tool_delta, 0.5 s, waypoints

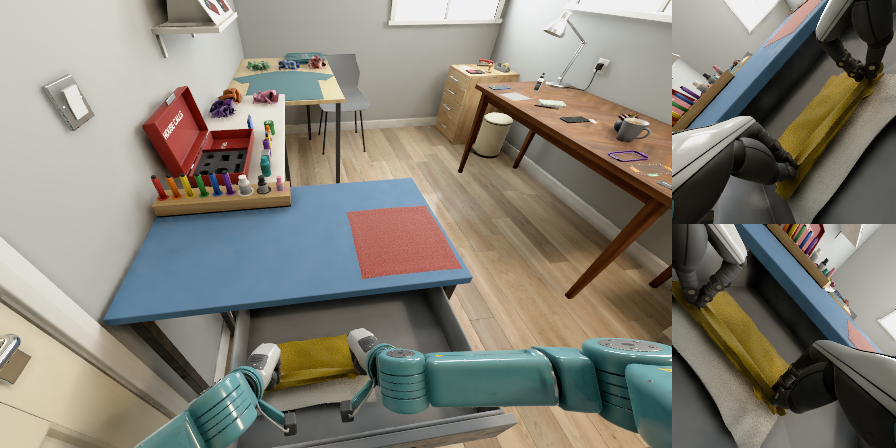R 50 624 242, 1 100 0, -31 0 95, 0, tips 14 39 125, 20 50 125, 3 49 125. L -129 625 213, 0 100 0, -4 0 -100, 0, tips 14 -42 125, 21 -48 125, 5 -51 126. Base. Head -8 42. Camera 1391, 0 67 74, 100 0 0

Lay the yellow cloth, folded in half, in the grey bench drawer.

R501490503500500500500t504524490i500483492m501493497 L502507503500500500500t503478491i498512495m500509495 B500500500 E499500
